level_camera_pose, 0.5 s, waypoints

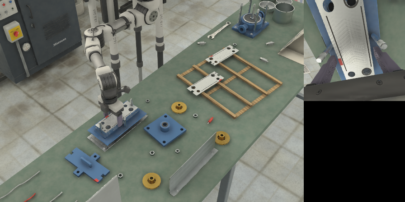R -200 1199 1094, 0 100 1, 74 1 -68, 81. Base. Camera 1280, -2 71 71, 100 2 0
R450800523500600501574501432081 B500500500

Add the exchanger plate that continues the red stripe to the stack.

R451790524
